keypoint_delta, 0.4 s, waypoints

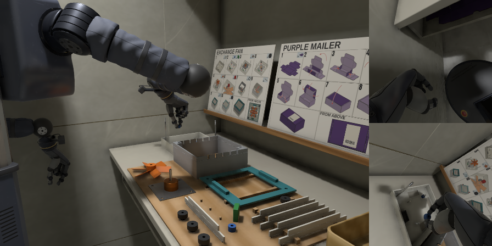R -34 267 1172, 15 98 -10, 55 1 83, 4, tips 14 34 124, 16 60 125, 7 45 63, -10 43 57, -22 42 51. L -518 451 1039, -25 91 -31, -48 -40 -78, 10, tips 15 -29 125, 15 -64 125, 6 -44 74, -10 -40 66, -22 -39 60. Base. Camera 1189, -1 22 98, 100 3 0

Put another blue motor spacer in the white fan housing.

R487530559510501512498500508t502511497i502489497m500500500r500500500l500500500 L500500500502502504498499497t500500500i499499500m500500499r500500500l500500500 B500500500
